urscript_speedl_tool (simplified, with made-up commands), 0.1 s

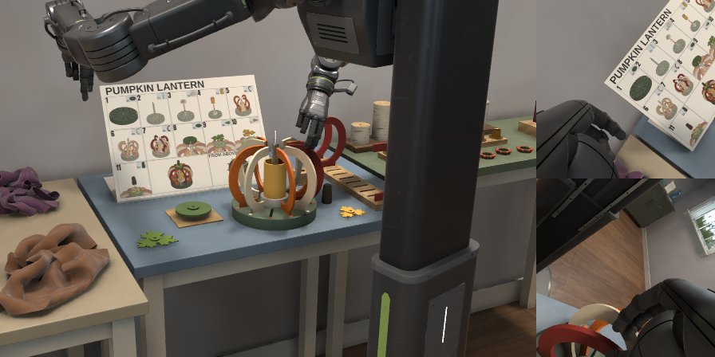R 104 488 1561, -27 96 0, -4 -1 -100, 17, tips 12 25 105, 20 54 106, 5 54 106, -9 34 55, -18 32 50. L -389 361 1507, 0 100 0, 10 0 -100, 45, tips 13 0 104, 13 -79 105, 6 -37 62, -8 -34 55, -18 -32 50. Base. Camera 1472, 0 35 94, 100 -1 0

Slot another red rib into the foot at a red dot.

right: speedl(in_tool([0.146, -0.054, -0.047, 0.04, 0.42, -0.37]), a=5)
right: rq_move(198)
right: set_thumb([0.000, 0.000, 0.000])
right: set_index([0.000, 0.000, 0.000])
right: set_middle([0.000, 0.000, 0.000])
right: set_ring([0.000, 0.000, 0.000])
right: set_little([0.000, 0.000, 0.000])
left: speedl(in_tool([0.000, 0.000, 0.000, 0.00, 0.00, 0.00]), a=5)
left: rq_move(111)
left: set_thumb([0.000, 0.000, 0.000])
left: set_index([0.000, 0.000, 0.000])
left: set_middle([0.000, 0.000, 0.000])
left: set_ring([0.000, 0.000, 0.000])
left: set_little([0.000, 0.000, 0.000])
set_base([0.000, 0.000, 0.00])
